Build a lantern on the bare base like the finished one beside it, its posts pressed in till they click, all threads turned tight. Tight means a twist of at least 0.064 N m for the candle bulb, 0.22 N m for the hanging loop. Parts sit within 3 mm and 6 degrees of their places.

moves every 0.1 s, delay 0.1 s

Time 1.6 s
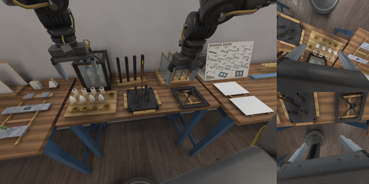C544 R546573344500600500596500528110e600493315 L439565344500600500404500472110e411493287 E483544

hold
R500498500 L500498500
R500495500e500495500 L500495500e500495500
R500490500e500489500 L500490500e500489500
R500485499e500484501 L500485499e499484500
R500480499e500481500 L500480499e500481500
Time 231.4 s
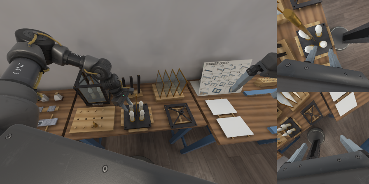C552 R597571306500600500597500475110e628491252 L479644338534593487463500407039e401547343 E514552

L473475554503480513500
L475475556502479513500
L477475555501479514500
L476476554501479514500
L477479552501482512500e527481505
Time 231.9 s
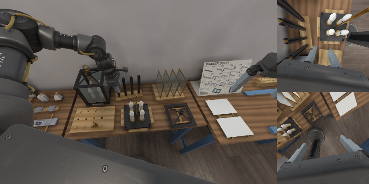C552 R597571306500600500597500475110e628491252 L467632363517599498495499400039e404536343 E514552

L478484550500485510500e529487506
L482494542499489508500e528497507
L486504532500492505500e522505507
L493515518500496503500
L498520506
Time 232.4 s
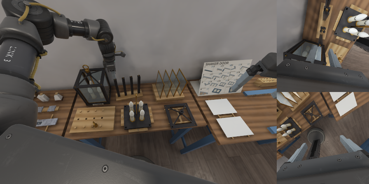C552 R597571306500600500597500475110e628491252 L456627387501600500521500402039e418533346 E514552

L499514500
hold
L500500500
hold
hold
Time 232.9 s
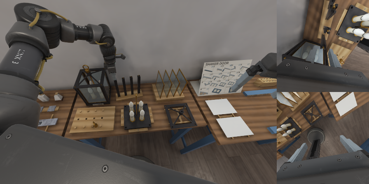C552 R597571306500600500597500475110e629491252 L456632388500600500521500402039e419535347 E514552

L501509499
L500522499e500520503
L499532499e501529504
L499536500
L500535500
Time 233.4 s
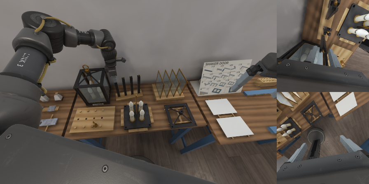C552 R597571306500600500597500475110e628491252 L456641388500600500521500402039e419545348 E514552

L500535499
L500526500
L500515500
L500506500
hold
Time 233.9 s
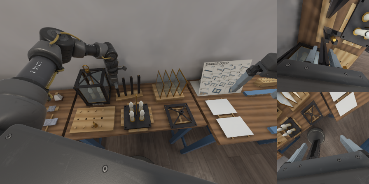C552 R597571306500600500597500475110e628491252 L456655388500600500521500402039e421553349 E514552

hold
L500499500500500500471
hold
hold
hold
hold
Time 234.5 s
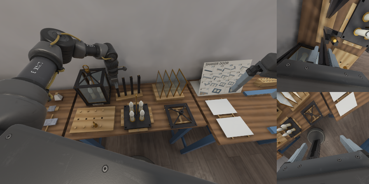C552 R597571306500600500597500475110e628491252 L456655388500600500521500402020e421553349 E514552

hold
hold
hold
L500487499
L501474496500501500500
L505472479500507500500
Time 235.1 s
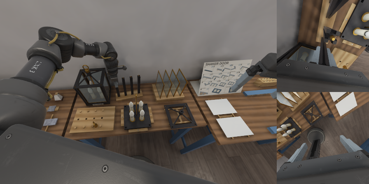C552 R597571306500600500597500475110e628491252 L456650387500600500521500402020e420549348 E514552

L510479458500513500500
L513487444500519500500
L514493438500524500500
L513497436499528500500e496491498
L514498436499530500500e503492500
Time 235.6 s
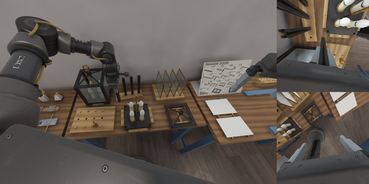C552 R597571306500600500597500475110e629491253 L463644360500600501485501401020e413542346 E514552

L516498436499532500500e511495502
L520498436499533500500e521498504
L526497441499533500500e537498506
L534497446499534500500
L545497456499534500500
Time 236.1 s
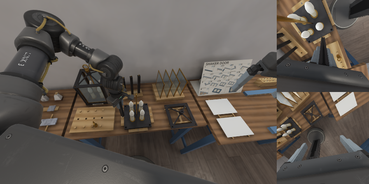C552 R597570306500600500597500475110e628491252 L474642329500600500432501427020e427540349 E514552

L554498468500533500500
L561498483500531500500
L564499494500529500500e563497492
L563499501500525500500
L557499502500521500500
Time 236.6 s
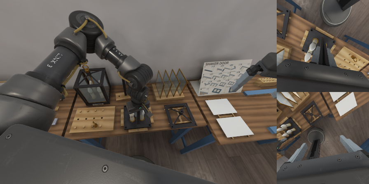C552 R597571306500600500597500475110e628491252 L505642320499600500404500473020e460540346 E514552

L546505503500516499500
L534511504500511499500
L517517503500506499500
L505520502
L499515501
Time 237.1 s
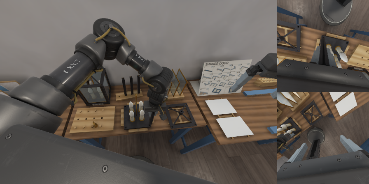C552 R597571306500600500597500475110e628491252 L520648321500600500400500491020e473546342 E514552

L499507500
hold
hold
hold
hold
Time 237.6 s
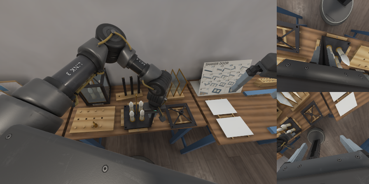C552 R597571306500600500597500475110e628491252 L520650321500600500400500490020e473547343 E514552

hold
hold
L498501500
L498503500
L499505500
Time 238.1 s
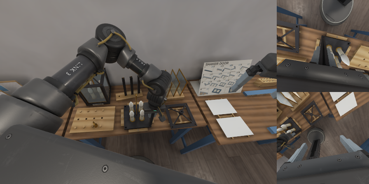C552 R597571306500600500597500475110e628491252 L520651321500600500400500490020e473548343 E514552

L500506500
L500504500
hold
hold
L499503500
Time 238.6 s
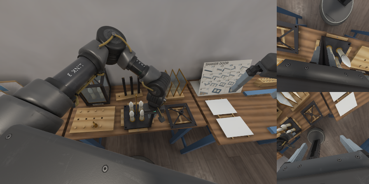C552 R597571306500600500597500475110e628491252 L520653322500600500400500490020e473549342 E514552

L499506500
L500509500
L500510500
L500513500
L499517500
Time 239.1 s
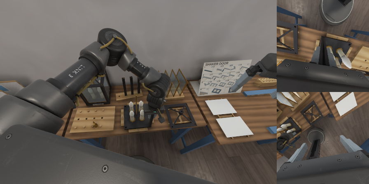C552 R597571306500600500597500475110e629491253 L520655322500600500400500490020e474551343 E514552

L499517501500500500500
hold
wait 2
L499506501
L499499501
L499497500
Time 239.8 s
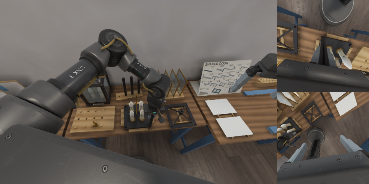C552 R597571306500600500597500475110e628491253 L520655322500600500400500490020e474551343 E514552

hold
hold
hold
hold
L499498500500500500518
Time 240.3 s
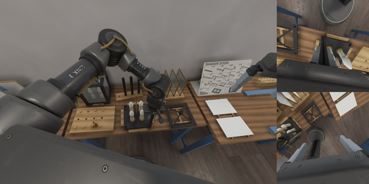C552 R597571306500600500597500475110e628491252 L520655321500600500400500490020e474551342 E514552

hold
hold
hold
L500500500
hold
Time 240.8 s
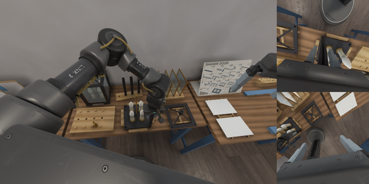C552 R597571306500600500597500475110e628491252 L519655322500600501400500490038e474551343 E514552

L500492500
L500477500
L500460500
L500446499
L496446511500495500500
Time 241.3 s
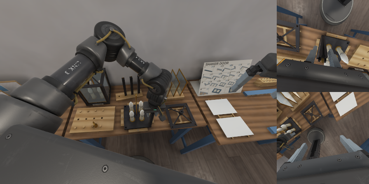C552 R597571306500600500597500475110e628491252 L520643322500600501400500490038e471539342 E514552

L491455532499485500500
L485470551499475500500
L482483562499468500500
L478492566500463500500e473498506
L474495565500459500500
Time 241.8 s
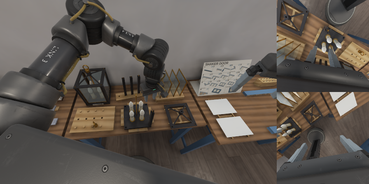C552 R597571306500600500597500475110e628491252 L514625343500600500411500454038e456530345 E514552

L470495560501458500500
L464495554501457500500
L458495550500458500500
L451495547500458500500
L448497542500462501500
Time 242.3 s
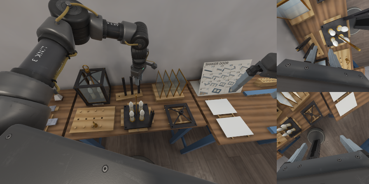C552 R597571306500600500597500475110e628491252 L497623371500600500462500407038e444532348 E514552

L447499539501467501500
L455505532501474500500
L465514524500480500500
L478521516500487500500
L491523507
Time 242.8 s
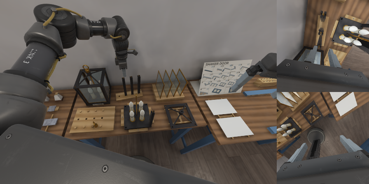C552 R597571306500600500597500475110e629491252 L474625389501600499517499401038e432537349 E514552

L498518501
L500509500
hold
hold
hold
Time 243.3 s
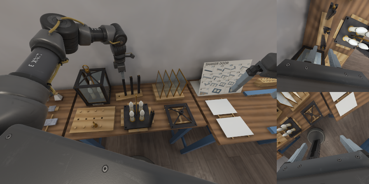C552 R597571306500600500597500475110e628491252 L471632391500600500521500402038e431542349 E514552

L500513499
L500528499
L500535500
L500534500
L500534500
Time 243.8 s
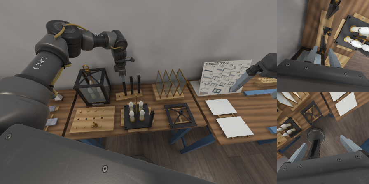C552 R597571306500600500597500475110e628491252 L471643391500600500521500402038e433550350 E514552

L500532499
L500523499
L500511500
L500504500
L500501500
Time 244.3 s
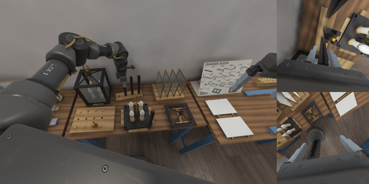C552 R597571306500600500597500475110e628491252 L471655391500600500521500402038e434557350 E514552

hold
L500499500500500500472
hold
hold
hold
hold
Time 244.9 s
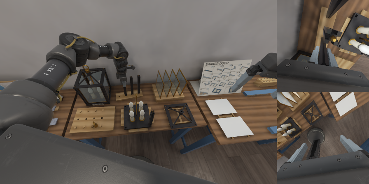C552 R597571306500600500597500475110e628491252 L471655391500600500521500402020e435557350 E514552

hold
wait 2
L500486500
L502473497
L510466482500501500500
L521468464500502500500
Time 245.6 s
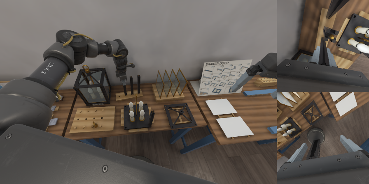C552 R597571306500600500597500475110e628491252 L472648390500600500521500402020e432551349 E514552

L530478453500503500500
L538488451500504500500e510491500
L548495459500505500500e531495500
L557496471499504500500
L561499484499504500500
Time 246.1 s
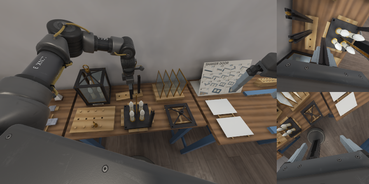C552 R597571306500600500597500475110e629491252 L488639370500600501515501401020e436545350 E514552

L559501495500504500500
L548510499
L533518500500502500500
L516523501
L504523501
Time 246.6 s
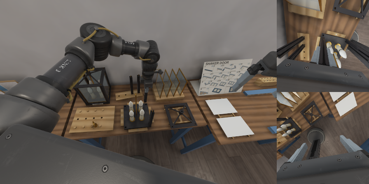C552 R597570306500600500597500475110e627490252 L514642365500600500510500400020e461549347 E514552

L498515501
L499507500
L500501500
hold
hold
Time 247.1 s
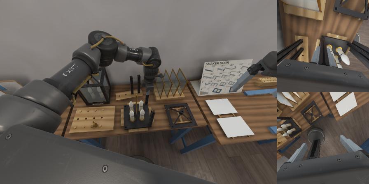C552 R597570306500600500597500475110e628490252 L516649366500600500509500400020e464554346 E514552

hold
hold
hold
L499501499
L499503499
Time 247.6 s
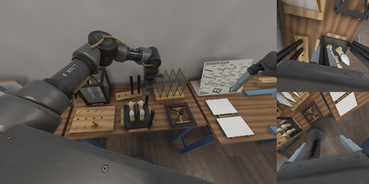C552 R597570306500600500597500475110e628490252 L516649365500600500509500400020e464554346 E514552

L499505499
L499506500
hold
L500504500
hold
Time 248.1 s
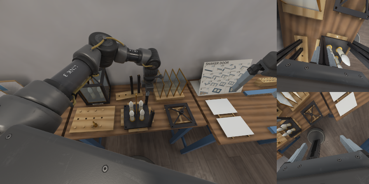C552 R597570306500600500597500475110e628490252 L515651366500600500509500400020e464555346 E514552

hold
hold
L499499500
L499495500
L500494500
L500496500
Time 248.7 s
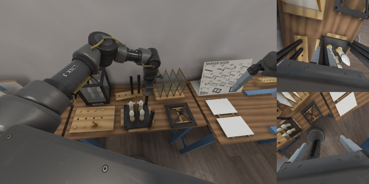C552 R597570306500600500597500475110e628490252 L515650365500600500509500400020e463554346 E514552

hold
hold
hold
L500501500
L501502500
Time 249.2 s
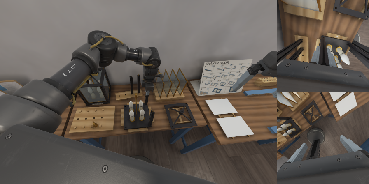C552 R597570306500600500597500475110e628490252 L515649365500600500509500400020e463554346 E514552

L501502499
L500501499
L500503499
L500505500
L500504500
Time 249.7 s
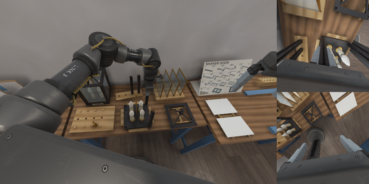C552 R597570306500600500597500475110e628490252 L516651365500600500509500400020e464555346 E514552

hold
hold
hold
L500502500
L500506500
L500509500
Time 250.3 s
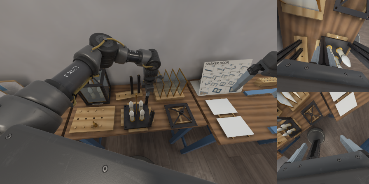C552 R597570306500600500597500475110e628490252 L516652365500600500509500400020e464556346 E514552

L500510500
L499513500
L499516500
L500516500500500500500
hold
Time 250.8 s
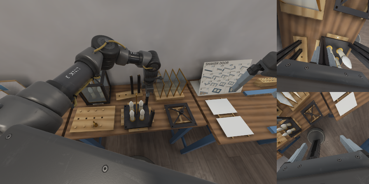C552 R597570306500600500597500475110e629491253 L516654367500600500509500400020e466558347 E514552

hold
hold
hold
L500507500
L500499500
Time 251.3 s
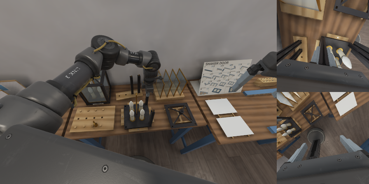C552 R597570306500600500597500475110e628490253 L516654366500600500509500400020e465558347 E514552

L500497500
hold
hold
hold
hold
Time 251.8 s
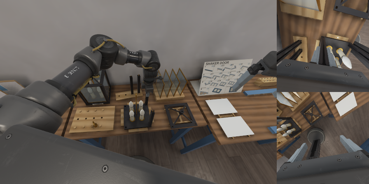C552 R597570306500600500597500475110e628490252 L515653365500600500509500400020e464557346 E514552

L500497500500500500518
hold
hold
hold
hold
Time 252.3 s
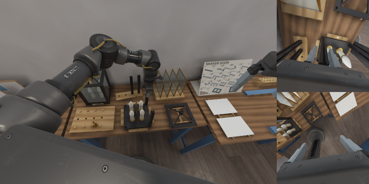C552 R597570306500600500597500475110e628490252 L516653366500600500509500400038e464557346 E514552

hold
L500493500
L500478500
L500460500
L499446499
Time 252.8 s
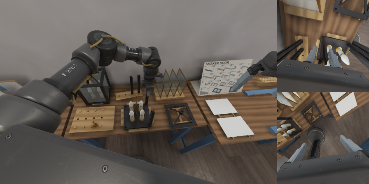C552 R597570306500600500597500475110e628490252 L516644365500600500509500400038e463550346 E514552

L491445506500499500500e491453499
L478454520500497500500
L466468533499496500500
L457480541499495500500
L455489543500495500500
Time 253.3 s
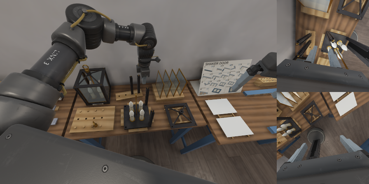C552 R597571306500600500597500475110e628491252 L503623377501600500514500401038e453535347 E514552

L456495542500495500500
L463502535500496501500
L472511526500497501500
L484519516
L493522508501499500500
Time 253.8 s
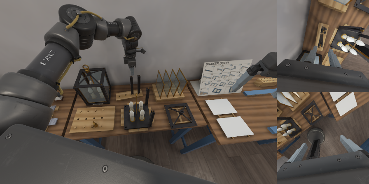C552 R597571306500600500597500475110e628491252 L487625393500600499521499402038e449537348 E514552

L498519502
hold
hold
hold
hold
